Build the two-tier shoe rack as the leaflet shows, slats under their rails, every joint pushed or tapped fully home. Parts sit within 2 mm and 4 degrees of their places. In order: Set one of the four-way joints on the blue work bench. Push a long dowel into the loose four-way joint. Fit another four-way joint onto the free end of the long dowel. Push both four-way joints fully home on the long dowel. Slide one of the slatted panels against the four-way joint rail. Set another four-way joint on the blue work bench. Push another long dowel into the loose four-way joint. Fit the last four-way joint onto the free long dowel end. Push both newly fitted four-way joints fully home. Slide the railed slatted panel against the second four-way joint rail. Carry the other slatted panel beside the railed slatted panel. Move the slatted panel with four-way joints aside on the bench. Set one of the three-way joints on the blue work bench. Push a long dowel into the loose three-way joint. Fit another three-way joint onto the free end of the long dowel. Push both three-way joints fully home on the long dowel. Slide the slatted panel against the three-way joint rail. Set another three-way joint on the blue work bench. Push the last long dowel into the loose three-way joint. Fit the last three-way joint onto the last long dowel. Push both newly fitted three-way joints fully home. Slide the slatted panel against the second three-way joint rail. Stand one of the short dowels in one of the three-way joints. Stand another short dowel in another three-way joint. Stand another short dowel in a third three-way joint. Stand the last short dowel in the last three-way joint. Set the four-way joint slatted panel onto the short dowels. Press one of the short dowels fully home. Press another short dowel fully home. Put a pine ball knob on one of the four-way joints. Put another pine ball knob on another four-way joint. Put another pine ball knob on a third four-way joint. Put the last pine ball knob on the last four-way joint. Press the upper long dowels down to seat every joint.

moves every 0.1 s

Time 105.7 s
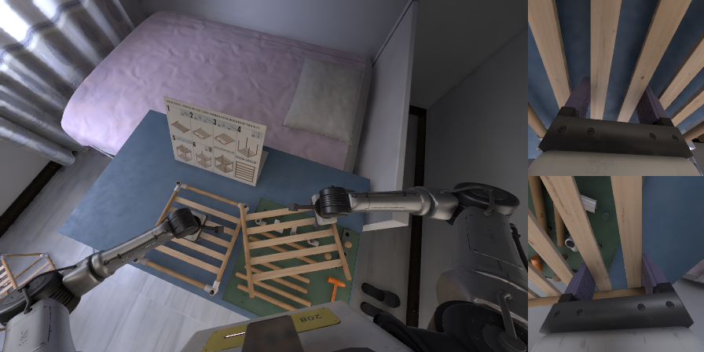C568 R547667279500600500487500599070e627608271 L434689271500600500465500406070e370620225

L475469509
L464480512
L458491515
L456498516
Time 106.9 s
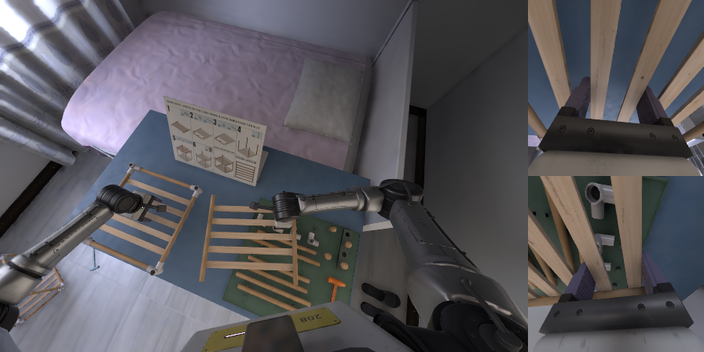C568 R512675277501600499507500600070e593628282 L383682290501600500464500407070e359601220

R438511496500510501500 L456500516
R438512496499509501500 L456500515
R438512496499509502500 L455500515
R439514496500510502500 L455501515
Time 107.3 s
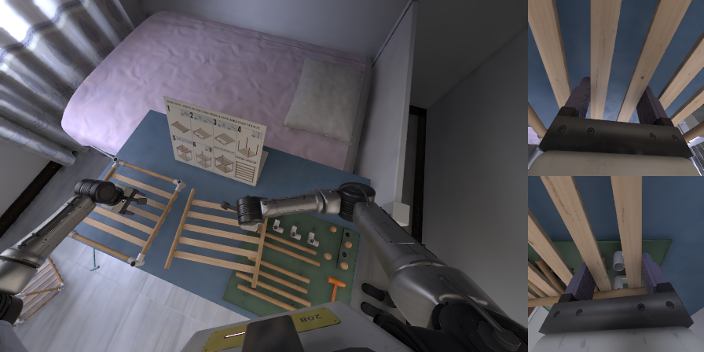C568 R485680276501600499522501597070e566636282 L364682297501600500464500407070e360601223

R441516496500509502500 L457504515
R450522497500508501500 L460512514
R463527498500507501500 L466519512500500501500
R482530499500504502500 L481526507
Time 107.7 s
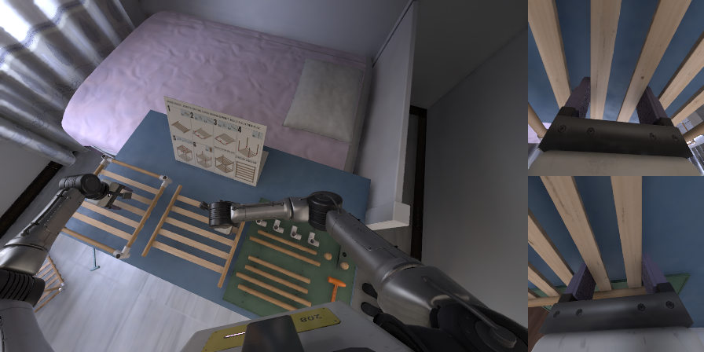C568 R464689275501600499535500594070e545640276 L347687303501600500464501407070e365606231

R495527500 L494527503
R502517501 L501519500
hold
R499500501
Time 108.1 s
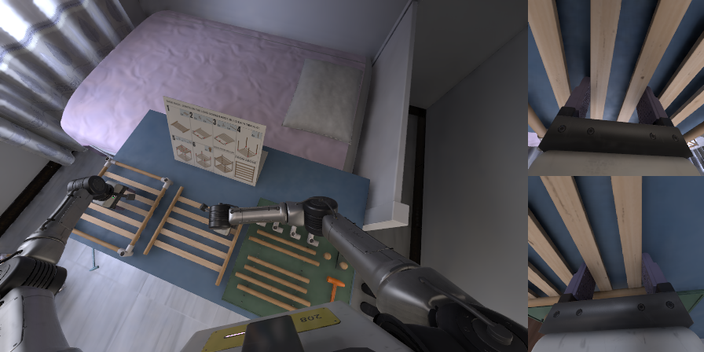C568 R463697275500600499536500593070e543642274 L346695304500600500464500407070e368610235

hold
hold
R501500501500500500514 L500501500500500500514
R500500501
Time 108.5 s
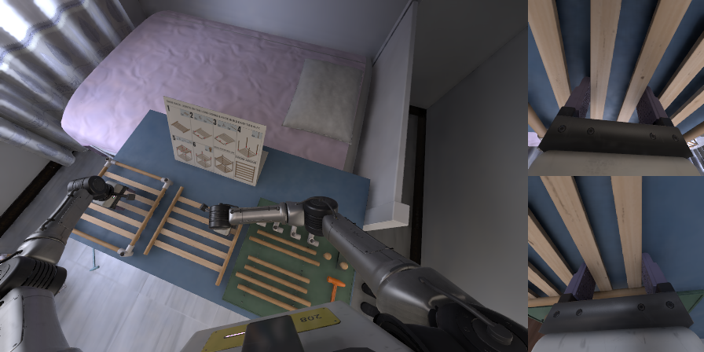C568 R463697275500600500536500593070e543642274 L346695304500600500464500407070e368610235

L499499501
hold
hold
hold
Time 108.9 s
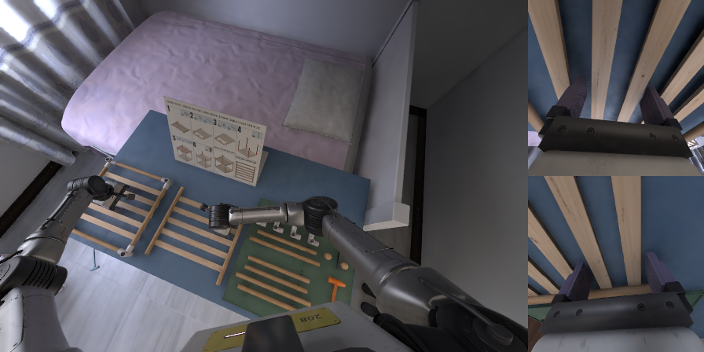C568 R462697275500600500536500593084e544642274 L345695304500600500464500407084e369610235

hold
hold
R500485500 L501486500e492489495
R502470500 L503471499500499500466e485480489
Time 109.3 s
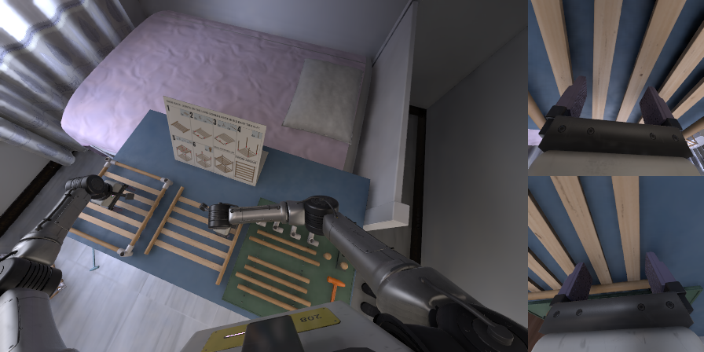C568 R463693275500600499536501593084e544641274 L346691304500600500464500407084e367609235

R512460503 L512461498500490500500
R527460504 L527462495500480500500
R545464506e540491517 L545469493500472499500
R555469507 L556476491500466499500
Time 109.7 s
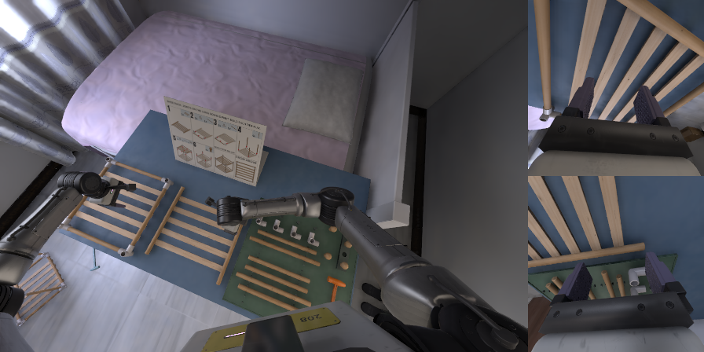C568 R476677277499600500536501593084e555638280 L359676301500600501495501400059e360600226

R559472508 L561481491499463499500
R559473508 L562485490499463499500
R559473508e557480511 L562489490499463499500
R559473508e558470514 L563492490500463500500
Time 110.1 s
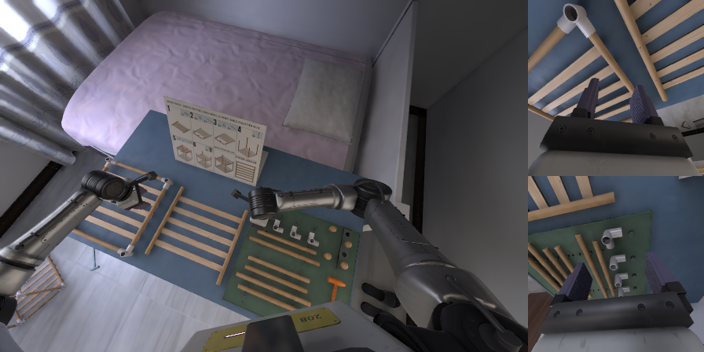C568 R501665279499600500536500593084e579632284 L385670296500600500548500412050e359599223

R559472509e558468508 L564496491500463500500
R560472509e559470499 L564498490500463499500
R559473508e560470492 L564500489499463499500
R559473507e559467487 L563501489499463499500
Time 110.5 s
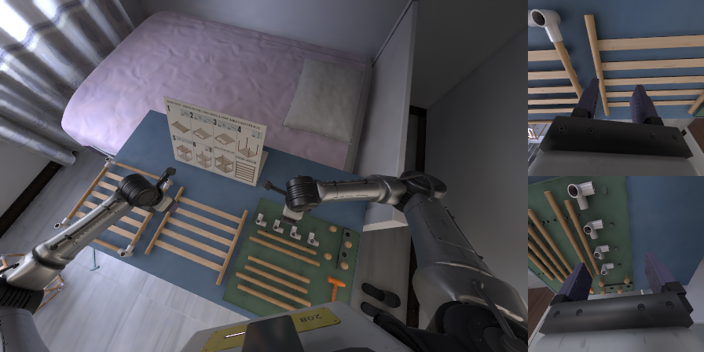C568 R526653282499600500536501593084e604619284 L412669291500600500586500450050e363606226

R559473508e559463482 L563500490500463500500
R559473508 L563500490500463500500
R558472508 L563500490500463500500
R558473508 L563501490500463499500
